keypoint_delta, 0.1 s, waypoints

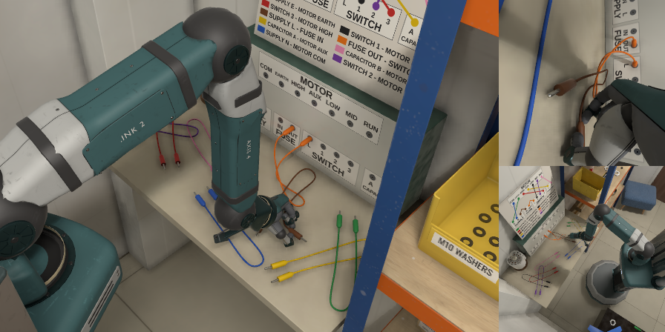R 111 917 741, 58 81 -12, 19 1 98, 10, tips 17 28 106, 18 60 107, 6 45 63. Base. Camera 1717, 1 70 72, 100 -1 0

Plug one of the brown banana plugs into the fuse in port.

R501499500499500496501500504t501499499i500501500m500500500 B501500500
